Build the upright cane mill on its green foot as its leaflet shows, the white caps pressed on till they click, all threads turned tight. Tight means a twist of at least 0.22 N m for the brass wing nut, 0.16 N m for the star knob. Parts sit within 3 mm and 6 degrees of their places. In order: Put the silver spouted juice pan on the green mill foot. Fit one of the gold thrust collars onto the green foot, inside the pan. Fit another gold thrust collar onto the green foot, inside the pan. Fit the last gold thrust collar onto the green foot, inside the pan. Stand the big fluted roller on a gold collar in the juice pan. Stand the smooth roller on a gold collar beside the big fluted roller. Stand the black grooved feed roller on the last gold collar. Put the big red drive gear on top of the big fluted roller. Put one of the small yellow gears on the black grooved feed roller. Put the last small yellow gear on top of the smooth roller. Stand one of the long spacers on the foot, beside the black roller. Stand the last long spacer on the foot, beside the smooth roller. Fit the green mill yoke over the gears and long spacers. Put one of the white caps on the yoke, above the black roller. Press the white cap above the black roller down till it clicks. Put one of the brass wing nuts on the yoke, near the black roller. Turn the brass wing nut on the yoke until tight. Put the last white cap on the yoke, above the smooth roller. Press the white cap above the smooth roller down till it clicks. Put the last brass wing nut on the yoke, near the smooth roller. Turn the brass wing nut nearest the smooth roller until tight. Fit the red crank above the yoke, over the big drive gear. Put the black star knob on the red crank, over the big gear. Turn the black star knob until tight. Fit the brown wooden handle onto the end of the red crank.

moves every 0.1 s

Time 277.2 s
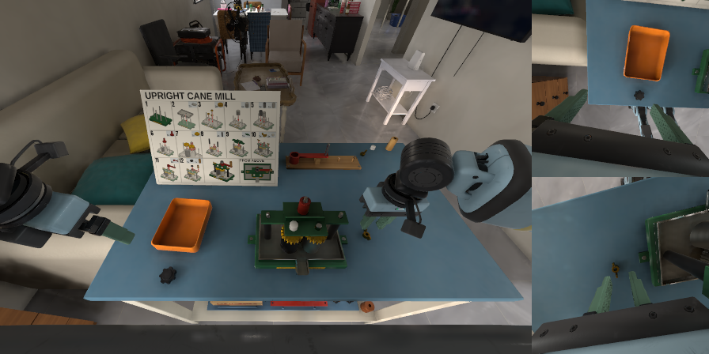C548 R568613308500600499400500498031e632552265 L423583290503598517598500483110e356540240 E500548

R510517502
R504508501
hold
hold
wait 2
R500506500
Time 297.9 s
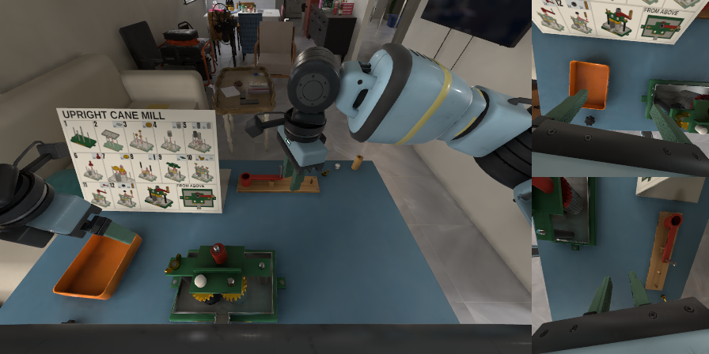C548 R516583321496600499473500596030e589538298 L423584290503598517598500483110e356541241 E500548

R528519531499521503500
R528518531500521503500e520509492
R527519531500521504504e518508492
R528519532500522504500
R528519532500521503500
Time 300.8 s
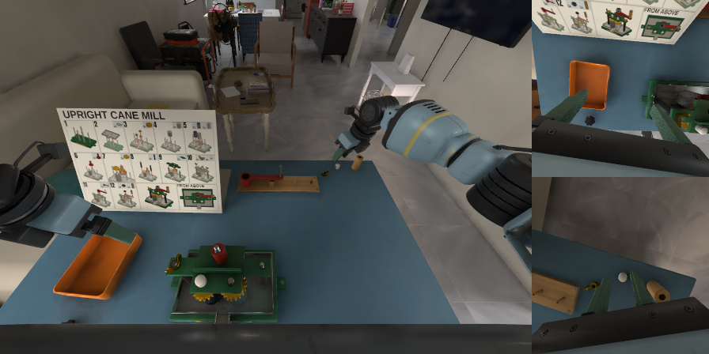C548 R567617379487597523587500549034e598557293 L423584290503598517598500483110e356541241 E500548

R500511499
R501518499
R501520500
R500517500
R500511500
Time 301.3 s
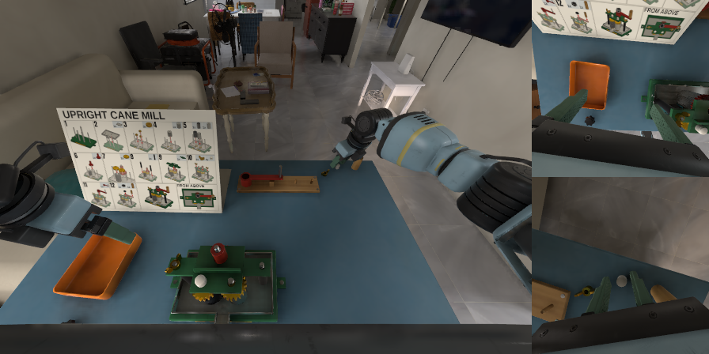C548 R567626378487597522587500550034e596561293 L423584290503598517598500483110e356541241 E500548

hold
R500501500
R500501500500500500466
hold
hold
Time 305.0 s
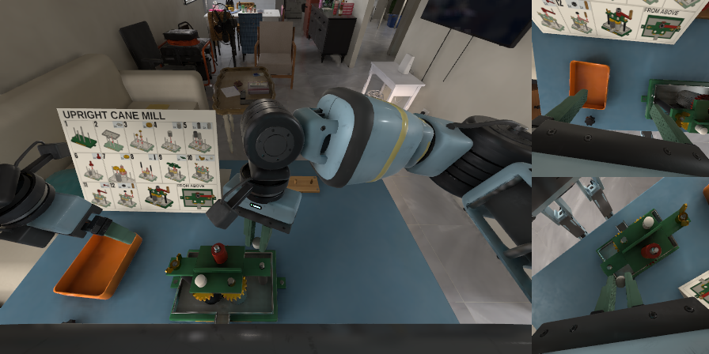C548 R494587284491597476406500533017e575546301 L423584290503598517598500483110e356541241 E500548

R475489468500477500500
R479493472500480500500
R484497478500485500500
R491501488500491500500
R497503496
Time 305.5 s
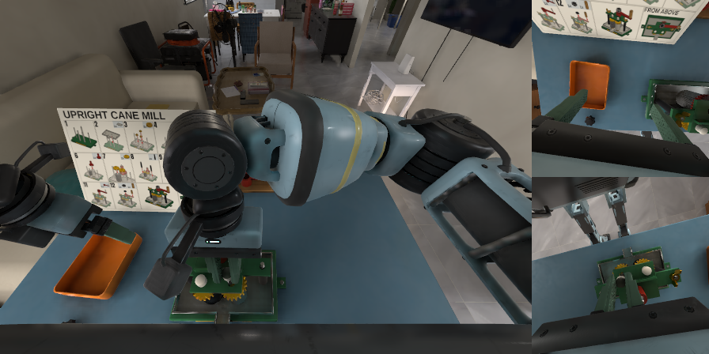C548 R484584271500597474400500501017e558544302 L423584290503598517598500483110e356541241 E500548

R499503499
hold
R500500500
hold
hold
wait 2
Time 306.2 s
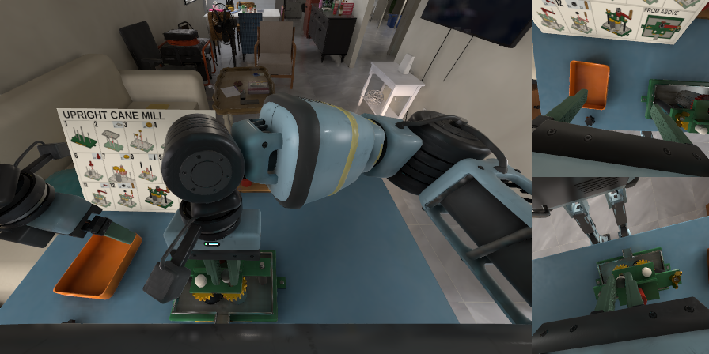C548 R484584270500597474400500501017e558545302 L423584290503598517598500483110e356541241 E500548

R501502501
R501505501
R501506501501500500500
R500505501
R500505500
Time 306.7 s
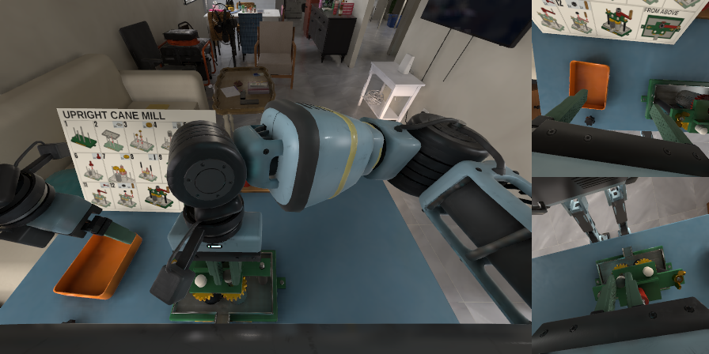C548 R484587271500597475400500501017e559546302 L423584290503598517598500483110e356541241 E500548

R500505500
R500505500
R500506500
R500506500
R500505500
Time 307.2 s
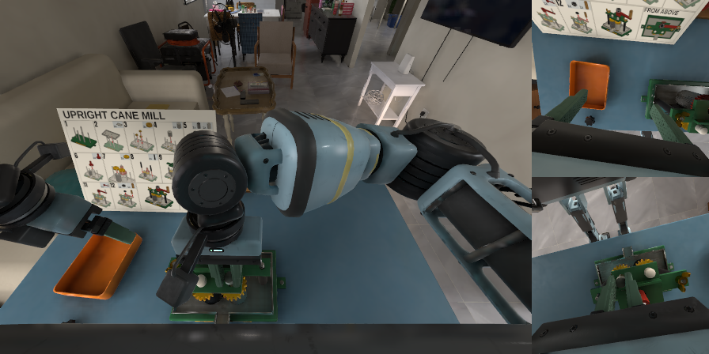C548 R484590271500597475400500501017e559548302 L423584290503598517598500483110e356541241 E500548

R500505500
R500505500
R500504500
R500503500e500498500
R500503500
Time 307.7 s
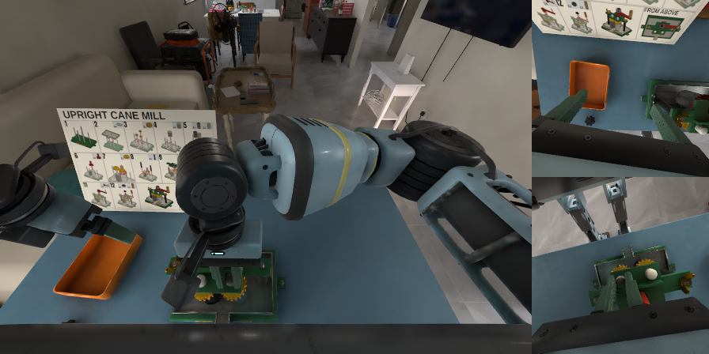C548 R484592271500597475400500501017e559548302 L423584290503598517598500483110e356541241 E500548

R500504500
R500505500
R500505500
R500505500
R500505500
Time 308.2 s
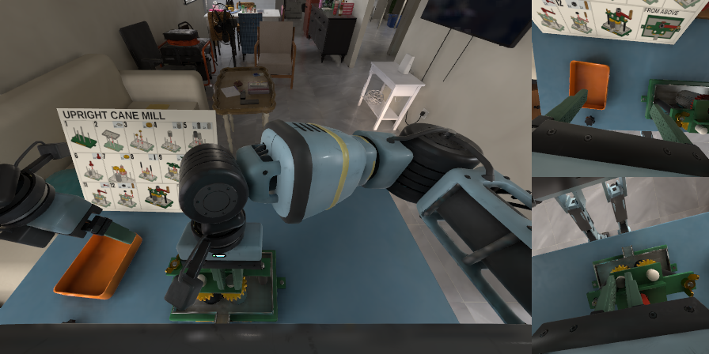C548 R484594271500597475400500501017e559549302 L423584290503598517598500483110e356541241 E500548

R500500500
hold
hold
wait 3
R499500500500500500510
R499500500500500500507
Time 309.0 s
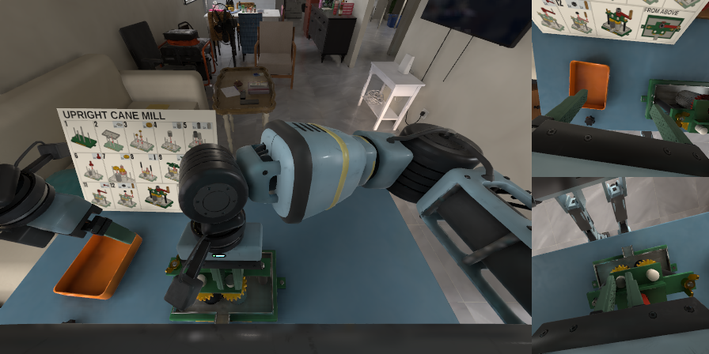C548 R484594271500597475400500501025e559549302 L423584290503598517598500483110e356541241 E500548

hold
hold
R500499500
R500493500
R500488499
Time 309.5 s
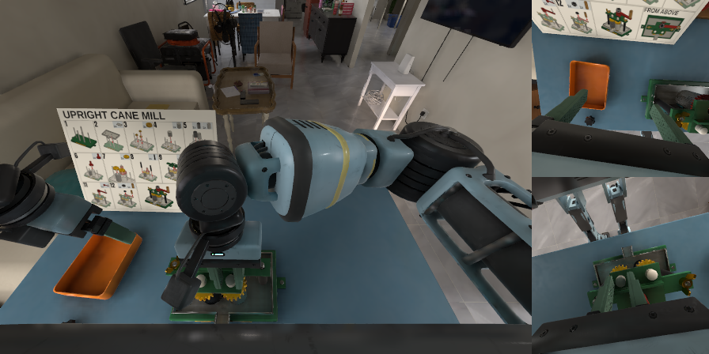C548 R484592271500597475400500501024e559549302 L423584290503598517598500483110e356541241 E500548

R499490497
R499496495
hold
hold
R500500500500500500476
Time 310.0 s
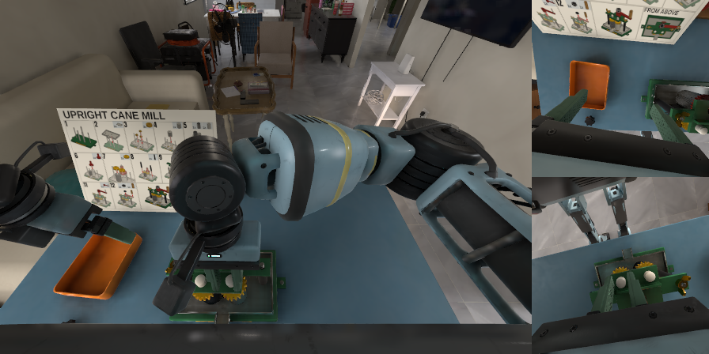C548 R484590269500597475400500501024e558547302 L423584290503598517598500483110e356541241 E500548

hold
hold
hold
hold
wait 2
R500502500
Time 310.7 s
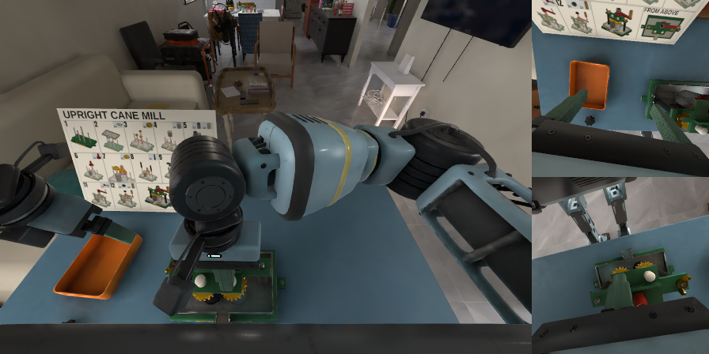C548 R484590269500597475400500501000e558547302 L423584290503598517598500483110e356541241 E500548

R500504500
R500505500
R500505500
R500506500
R500508500
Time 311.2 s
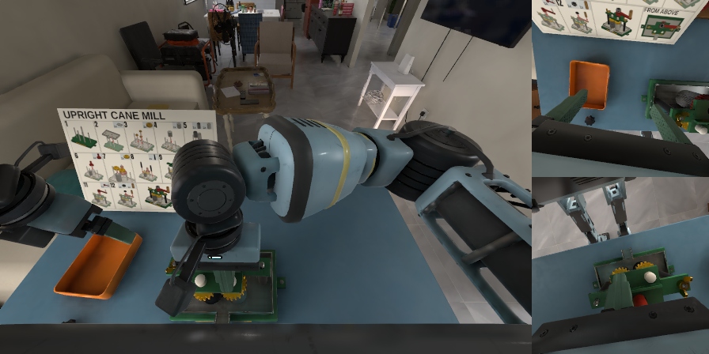C548 R484592270500597475400500501000e558548302 L423584290503598517598500483110e356541241 E500548

R501510501
R501512500
R500514500
R500516500
R500500501500500500500
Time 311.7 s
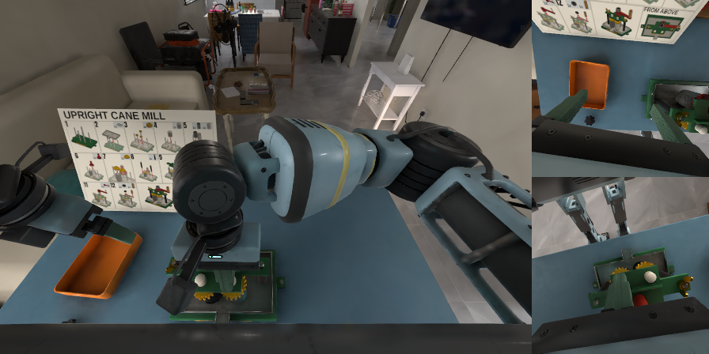C547 R483592270499597475400500501000e558549302 L423584290503598517598500483110e356541241 E500548

hold
R500501500
hold
hold
hold
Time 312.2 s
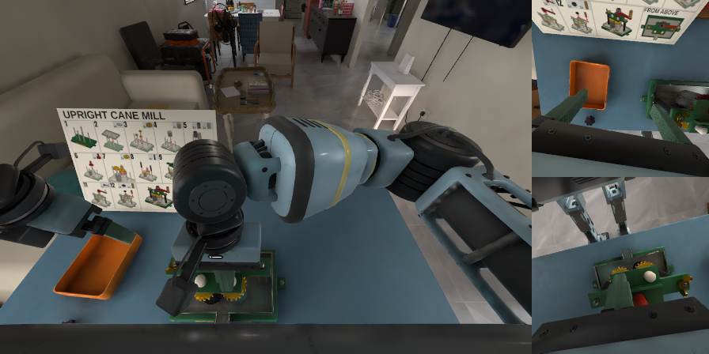C548 R484592270499597476400499501000e558549302 L423584290503598517598500483110e356541241 E500548

R501495501
R503489503500501500510
R508484512500503500507
R515483521501506499503
R520485529502509499500
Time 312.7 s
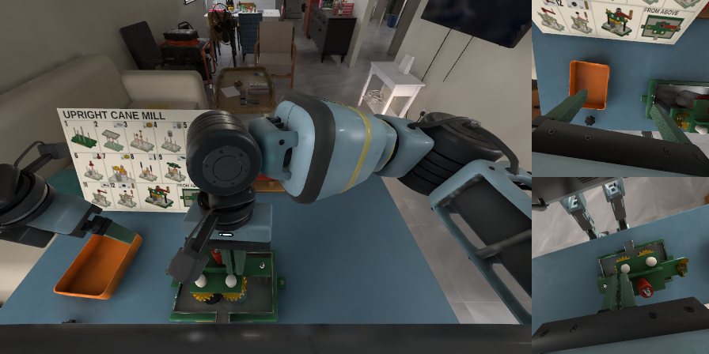C548 R488585276498597477400500507008e563545302 L423584290503598517598500483110e356541241 E500548

R524488534503510500511
R525493536503510500500e532493497
R525496537502510499505e529494496
R525499537502510499500e526496496
R524501536502510499506
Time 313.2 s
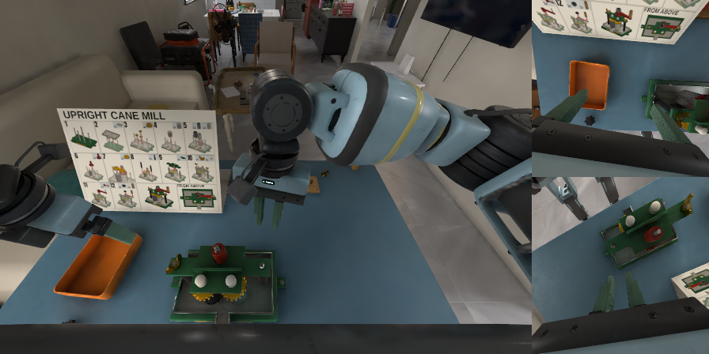C548 R502582296495598482404500526026e579542301 L423584290503598517598500483110e356540240 E500548

R524501536503510499500 L500500500
R524502536503510499505
R525507536502511499500
R524513535502511499500
R524517534503511498500e516504494
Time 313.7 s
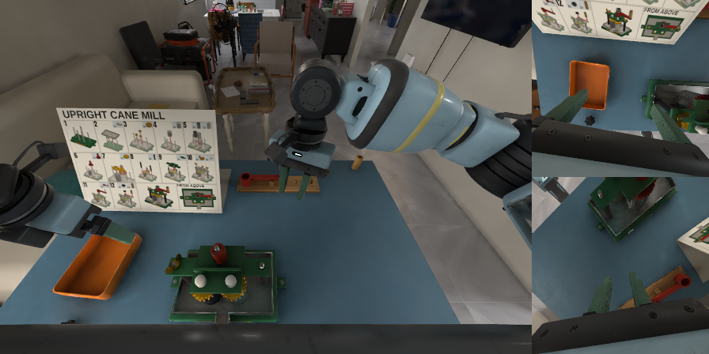C548 R515586315494599487411500545031e590544298 L423584290503598517598500483110e356541241 E500548

R523519533503510498500e513504495
R523520534503510499500e511506495
R524521534502511499500e509508496
R524520534502511498500e506506497
R524521533502510498500
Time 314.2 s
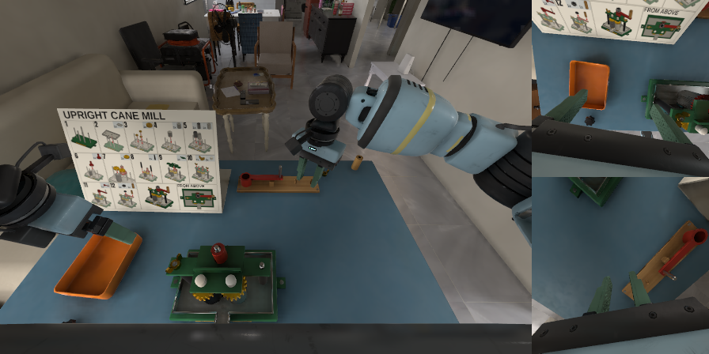C548 R528597334495600492421501562031e595547296 L423584290503598517598500483110e356541241 E500548

R523519533503510498500
R523520533502511498500
R523520534502511498500
R523521534502510498500
R523520533502510498500
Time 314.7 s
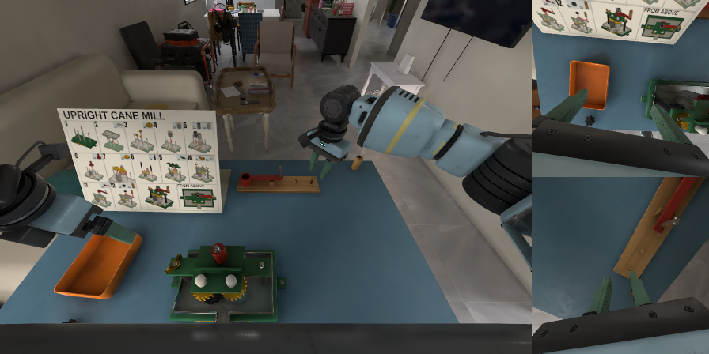C548 R541608352497600496435501576031e594552296 L423584290503598517598500483110e356541241 E500548

R524520533502511498500
R523519532502510498500
R521518530502509498500
R515514523502507499500
R510509515501505499500
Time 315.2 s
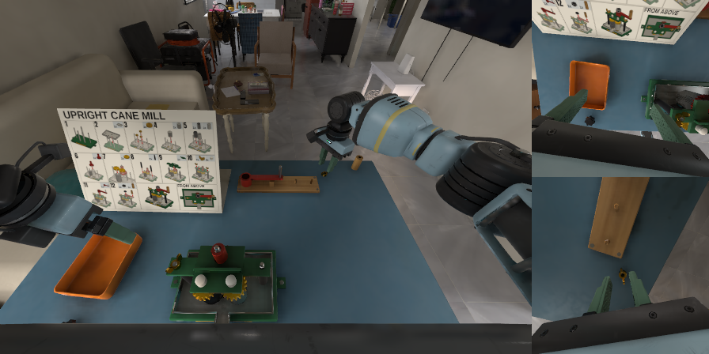C548 R552617367500600499448501586031e586555298 L423584290503598517598500483110e356541241 E500548

R504504507
R500501502
R500500500
hold
R500500500
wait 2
R501505500501501500500
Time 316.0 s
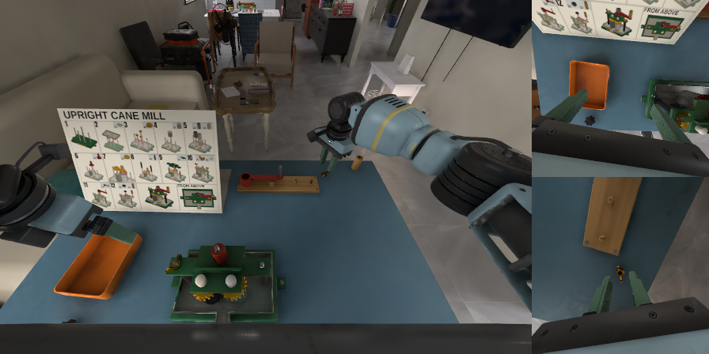C548 R553618368500600499449501586031e584556299 L423584290503598517598500483110e356541241 E500548

R502512500e502502499
R502519500501501500500
R501521500
R501519500500501500500
R500511500
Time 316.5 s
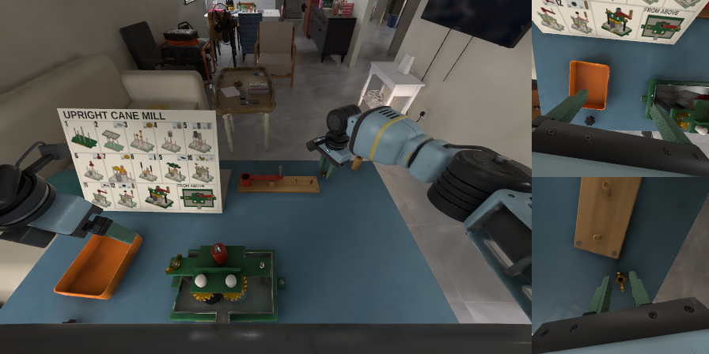C548 R554627368500600500451500587031e584559298 L423584290503598517598500483110e356541241 E500548

R499505500
hold
hold
R500500500500500500469
hold
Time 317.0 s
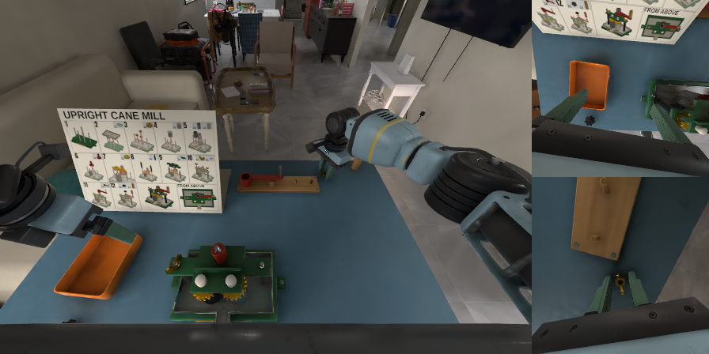C548 R554628368500600500451500587021e584560298 L423584290503598517598500483110e356541241 E500548

hold
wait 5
R501500500
hold
hold
hold
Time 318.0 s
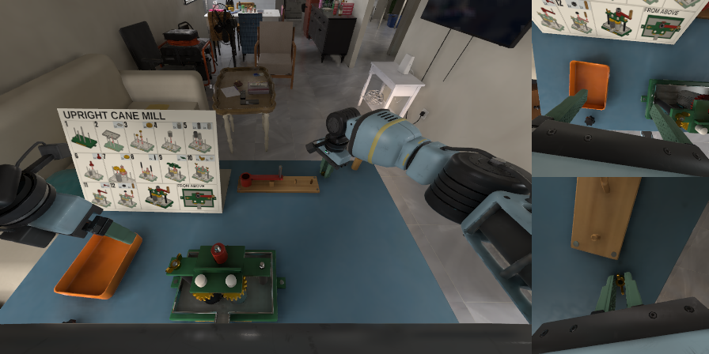C548 R554628368500600500451500587016e584560298 L423584290503598517598500483110e356541241 E500548

R500494500
R500488500
R500485501
R500486500
R500491500
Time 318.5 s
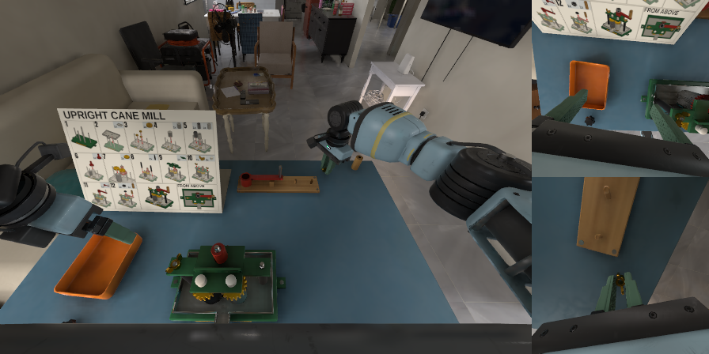C548 R554623368500600500451500587016e585557298 L423584290503598517598500483110e356541241 E500548

hold
R500500500
hold
hold
B496495500
B490487499
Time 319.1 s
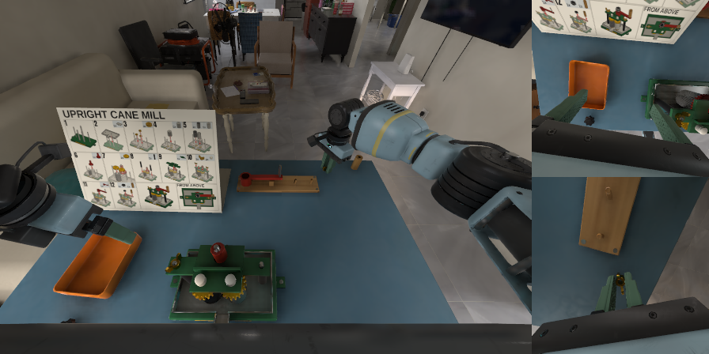C548 R554622368501600500451500587016e585557298 L423585290503599517598500482110e356541241 E500548

B484479498
B479473498
B479473499
B482477499
B487484499
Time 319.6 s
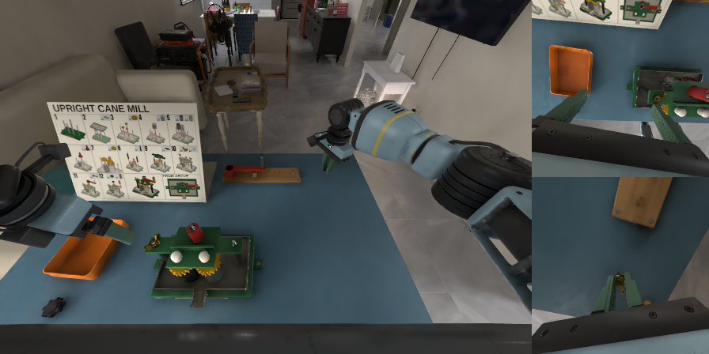C547 R554622368500600500451500587016e584557299 L422584290503598517598500483110e355541242 E500548

B495493499
hold
hold
hold
hold
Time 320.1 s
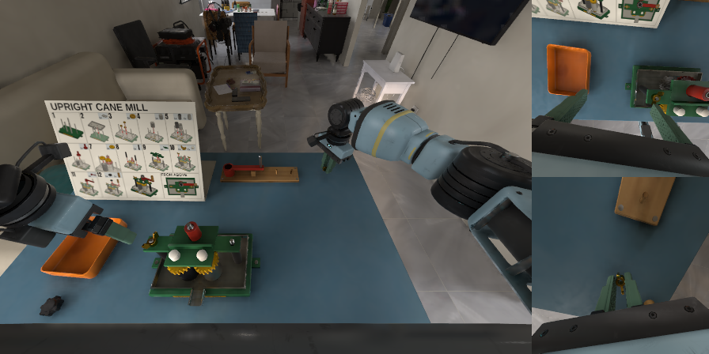C548 R554622368500600500451500587016e585557298 L423584290503598517598500483110e356541241 E500548

hold
hold
hold
hold
hold
R496497495500498500500
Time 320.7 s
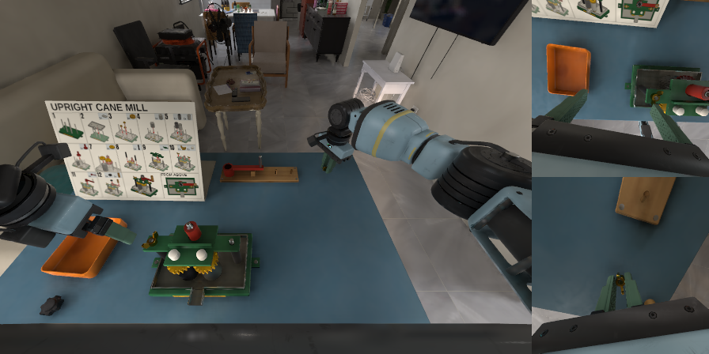C548 R554622368500600500451500587016e585557298 L423584290503598517598500483110e356541241 E500548

R490494489500494500500
R482490480500490500500
R475486473500487500500
R471484469500485500500
R470484468500484500500
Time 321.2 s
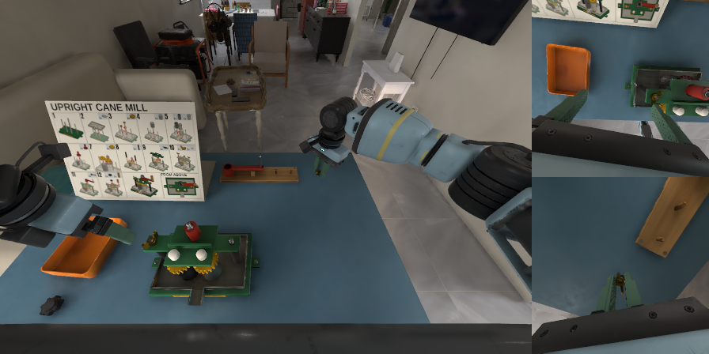C548 R543616357500600501435500576016e592555296 L423584290503598517598500483110e356541241 E500548

R470484468499484500500
R471484468499485500500e501491501
R470484468500484500500
R470484468500484500500
R470484468499484500500
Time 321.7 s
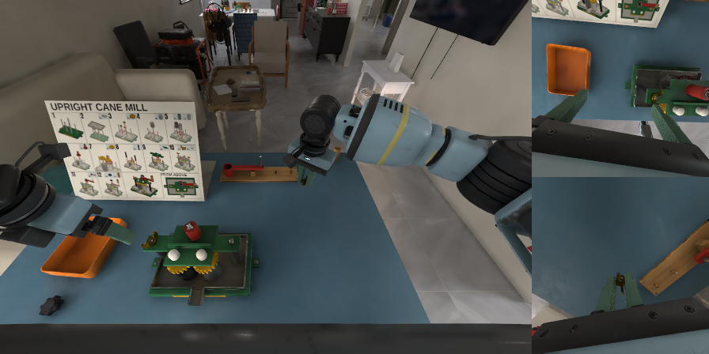C548 R527607339500600501415500553016e592552297 L423584290503598517598500483110e356541241 E500548

R470484467499484500500
R470484467500484500500
R470484468500485500500
R470484468500484500500
R470484468499484500500e480490506
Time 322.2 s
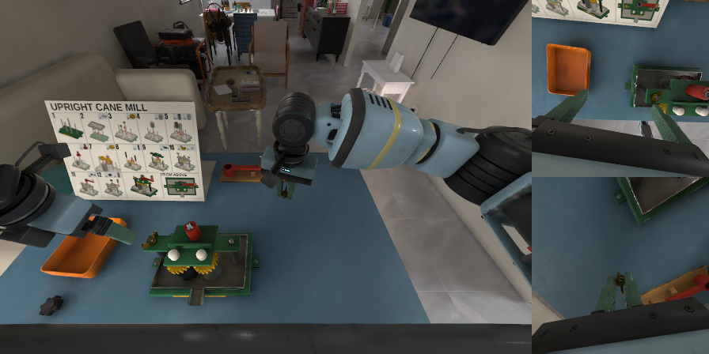C548 R510598321500600501403500526016e584549299 L423584290503598517598500483110e356541241 E500548

R470484467499484500500e480489505
R471484468500485500500
R470484468500485501500
R470485468500484501500
R470484468500484500500
